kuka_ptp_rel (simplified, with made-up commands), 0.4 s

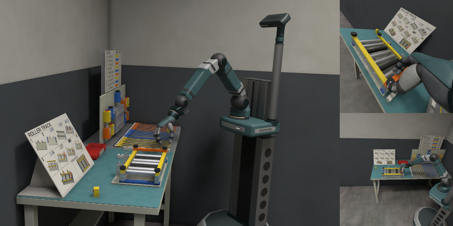R joints -8 35 100 5 26, 685 115 125, 6 27 -96, 98 -22 0, 37, tips 15 20 124, 23 73 125, 6 73 125. Torso joints 645. Base. Camera 1641 1639 628, -53 -83 -19, -84 53 4

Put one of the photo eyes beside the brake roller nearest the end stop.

PTP_REL {A1 0.01, A2 -0.66, A3 -0.17, A4 0.83, A5 0.00}
GRIP(37.9)
